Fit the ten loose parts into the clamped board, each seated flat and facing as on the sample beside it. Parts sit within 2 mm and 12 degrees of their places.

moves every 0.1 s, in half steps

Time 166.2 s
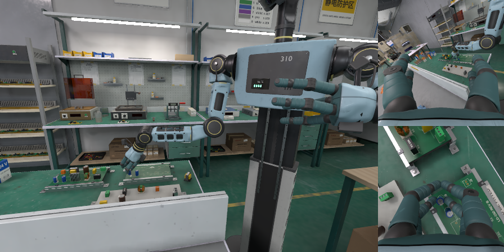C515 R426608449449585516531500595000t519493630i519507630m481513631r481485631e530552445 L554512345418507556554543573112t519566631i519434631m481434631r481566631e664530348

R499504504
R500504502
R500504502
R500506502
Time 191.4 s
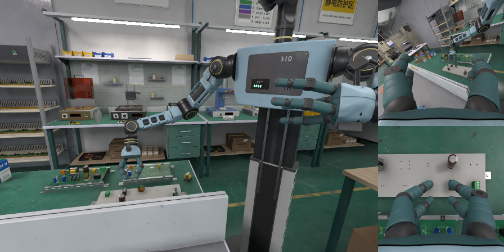C515 R439605422511586451402501479027t519478631i519522631m481521631r481479631e498538484 L554512345418507556554543573112t519566631i519434631m481434631r481566631e664530348

R470530438501502504500
R484528464
R493520483
hold
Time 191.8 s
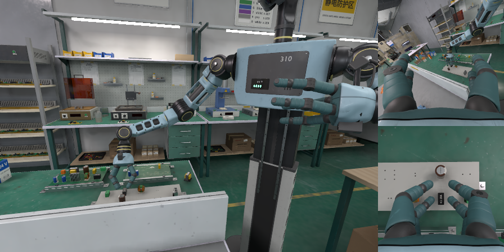C515 R435610414510587451402500480027t519478631i519522631m481521631r481479631e495538473 L554512345418507556554543573112t519566631i519434631m481434631r481566631e664530348

R502504502500500500500
hold
hold
hold
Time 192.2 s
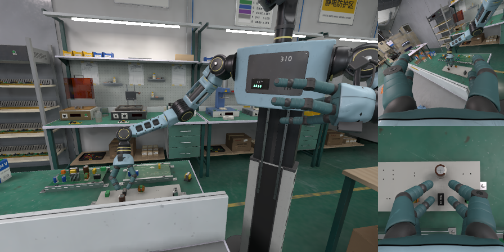C515 R435611414510587451402500480027t519478631i519522631m481521631r481479631e494538472 L554512345418507556554543573112t519566631i519434631m481434631r481566631e664530348

R502508500t500501500i500499500m500498500r500502500
R502516502t500504499i500494498m500493498r500507498
R502520502t500501500i500499500m500499500r500501500
R502520502t500504499i500494498m500494498r500505498
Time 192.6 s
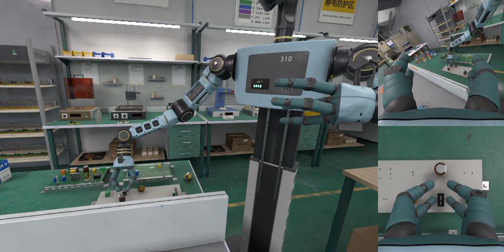C515 R435613414510587451402500480022t519480631i519519630m481518631r481482631e494538471 L554512345418507556554543573112t519566631i519434631m481434631r481566631e664530348

R502514500t500504501i500497501m500496501r500503501
R502510500t500504500
Rt500504501i500497501m500497501r500503501
Rt500505500i500496500m500495500r500504500
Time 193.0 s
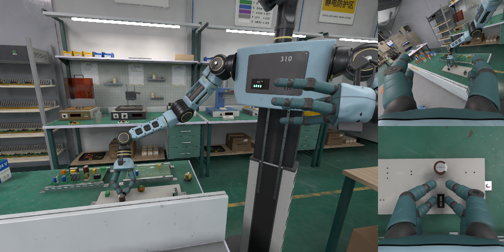C515 R435615414510587451402500480014t519485631i519515631m481514632r481485631e494538469 L554512345418507556554543573112t519566631i519434631m481434631r481566631e664530348

Rt500505500i500495500m500499500r500501500
Rt500506500i500495500
Rt500505499i500495500
Rt500505500i500495500
